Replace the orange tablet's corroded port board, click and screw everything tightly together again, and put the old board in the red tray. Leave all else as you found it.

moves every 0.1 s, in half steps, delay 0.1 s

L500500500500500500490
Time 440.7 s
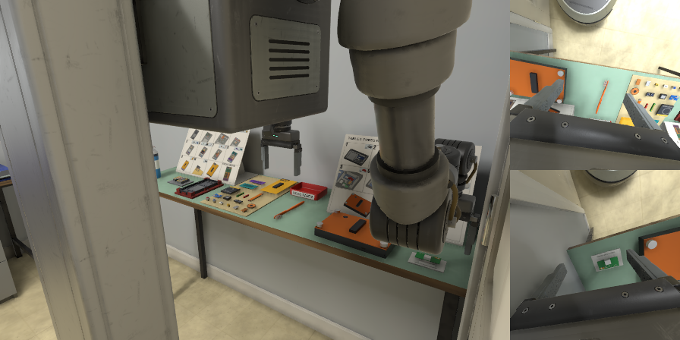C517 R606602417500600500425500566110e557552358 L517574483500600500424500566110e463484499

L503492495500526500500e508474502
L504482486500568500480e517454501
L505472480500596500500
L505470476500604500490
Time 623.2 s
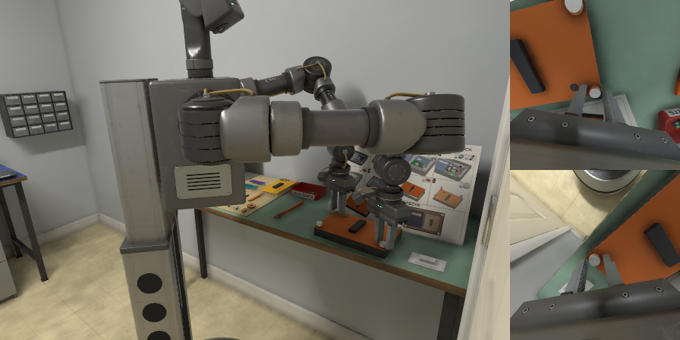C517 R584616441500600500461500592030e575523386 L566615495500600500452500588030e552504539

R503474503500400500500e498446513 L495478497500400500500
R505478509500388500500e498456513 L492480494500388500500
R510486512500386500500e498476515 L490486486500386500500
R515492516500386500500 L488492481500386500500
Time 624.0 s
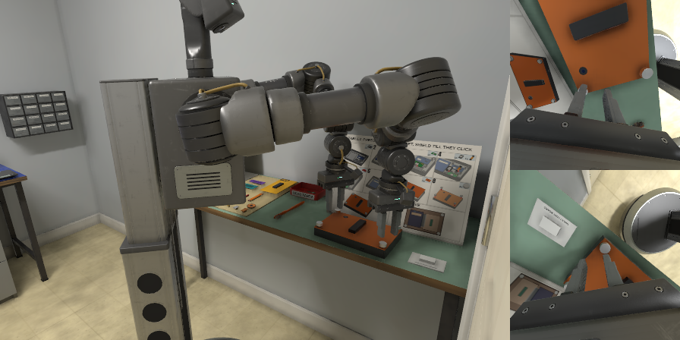C517 R589611447500600500409500458030e574510396 L561611490499600500414499449030e553509541

R518498520500386500500e491474540 L481500476500388500500
R516500520500386500500e492482536 L481498478500388500500
R517498522502388499500e494492529 L484498480500386500500
R516498520502388499500e496500522 L484500480500386500500
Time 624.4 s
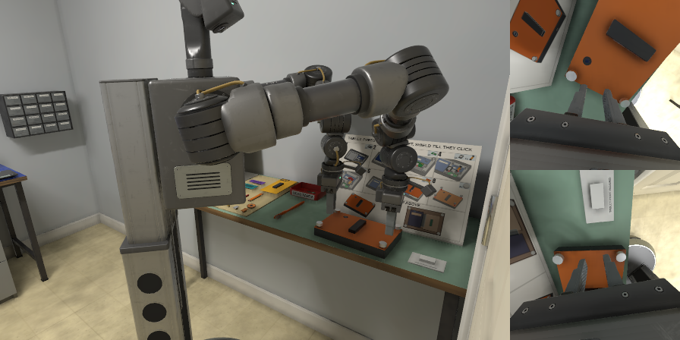C517 R593611451500600500470500405030e572507404 L557611485500600499479499402030e554511538

R518500520500388500500e497508520 L483500478501386502500
R516500520499386498500e498514521 L481500476501386502500
R516500520500388500500e497512520 L481500478500388500500
R516498520500388500500e495506524 L482500480500388500500
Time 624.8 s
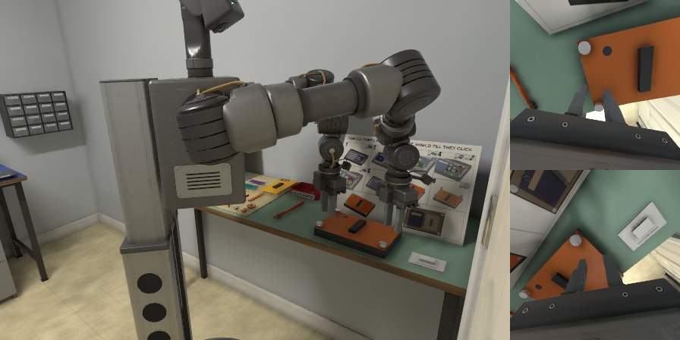C517 R596611455500600500550500413030e571509408 L554611481500600499558500419030e555515535

R517498522500386500500e495508524 L483498478500388500500
R517500522502386499500e496512522 L481498478501388502500e504492472
R516500520500388500500e495512524 L481500478501388502500e504488470
R516500520500388500500e495512524 L481500478500388500500e503500474
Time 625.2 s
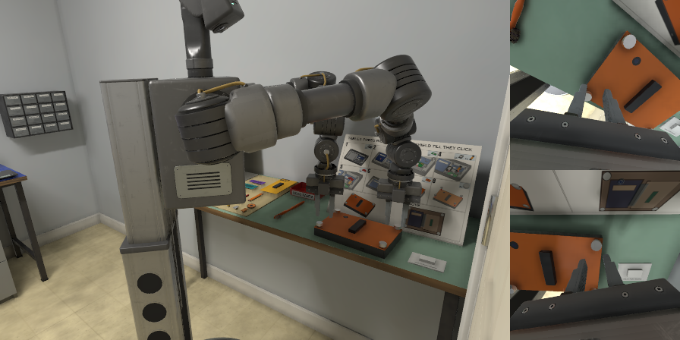C517 R600611460500600500598500478030e570511414 L550611476500600500599500488030e556515530

R517498522500386500500e493516527 L481498478500386500500
R518498520500388500500e494516523 L484498480500388500500e504502478
R513500517500414500500e497518518 L487500485501412502500e502486479
R507500509500456500500e498508509 L493500491501454502500e501484487
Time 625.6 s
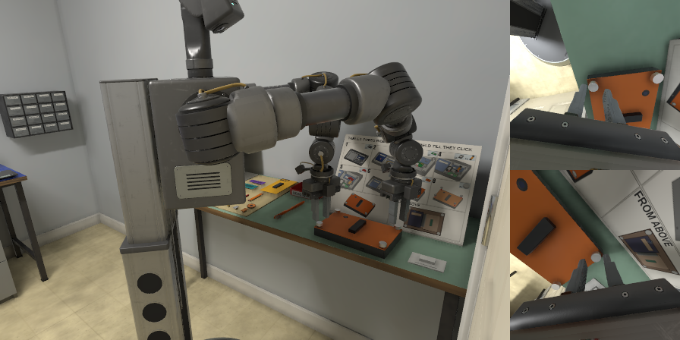C517 R603611464500600500585500552030e569514419 L546611472500600500580500560030e557515525

R501500502
R500500500500498500500
hold
R500500500
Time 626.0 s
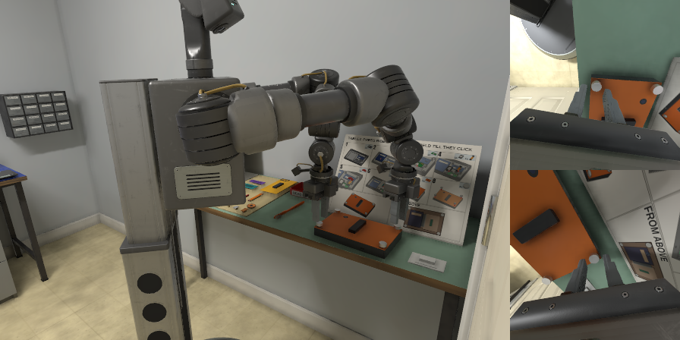C517 R604611465500600500582500557030e569515419 L546610472500600500577500564030e557514525

hold
hold
R499504496 L499506502
R496510495 L500510506
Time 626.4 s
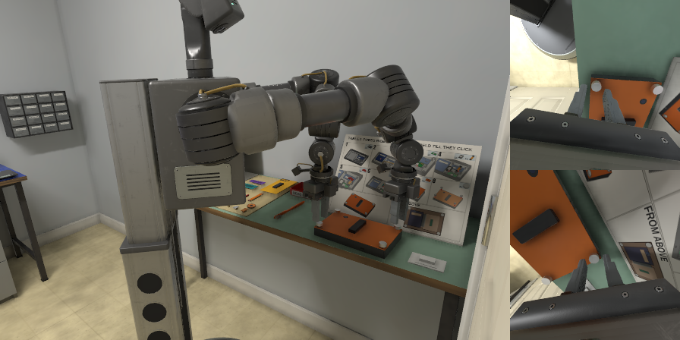C517 R603611464500600500582500557030e569515419 L546611472500600500577500564030e557514525

R497516497 L499516504
R499520498 L501520502
R499520498 L500520500
R500516500499500498470 L500514500499500498470
